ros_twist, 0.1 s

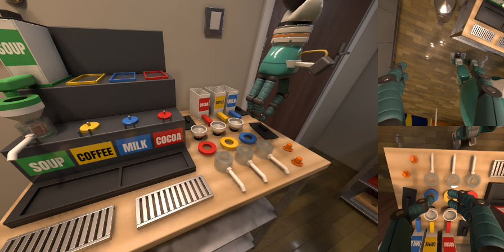R 295 -393 144, 0 0 -100, 22 97 0, 25, tips 0 -22 145, 12 21 147, -12 21 147. L 266 339 362, 0 0 -100, 0 -100 0, 126, tips 0 75 145, 12 -74 147, -12 -74 147. Base. Head -38 31. Camera 179 -55 284, 67 -52 -52, -61 -79 0

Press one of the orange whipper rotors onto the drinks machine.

right_twist: {linear: {x: -0.151, y: -0.129, z: -0.132}, angular: {x: 0.00, y: 0.01, z: -0.11}}
right_gripper: {position: 0.026}
right_thumb: {thumb_x: 0.000, thumb_y: 0.000, thumb_z: 0.000}
right_index: {index_x: 0.000, index_y: 0.000, index_z: 0.000}
right_middle: {middle_x: 0.000, middle_y: 0.000, middle_z: 0.000}
left_twist: {linear: {x: 0.000, y: 0.000, z: 0.000}, angular: {x: 0.00, y: 0.00, z: 0.00}}
left_gripper: {position: 0.126}
left_thumb: {thumb_x: 0.000, thumb_y: 0.000, thumb_z: 0.000}
left_index: {index_x: 0.000, index_y: 0.000, index_z: 0.000}
left_middle: {middle_x: 0.000, middle_y: 0.000, middle_z: 0.000}
cmd_vel: {linear: {x: 0.000, y: 0.000}, angular: {z: 0.00}}
head: {pan: 0.00, tilt: 0.00}
